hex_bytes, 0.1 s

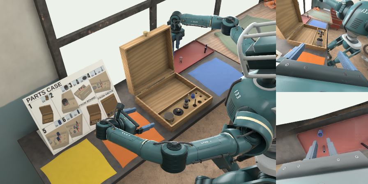R 181 1027 1454, 1 100 -1, 80 0 60, 31. L -26 926 801, 71 37 60, 65 0 -76, 110. Base. Camera 1907, -3 69 72, 100 5 0

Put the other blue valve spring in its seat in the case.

8327FE831800800800B82800800800800800800000800800800
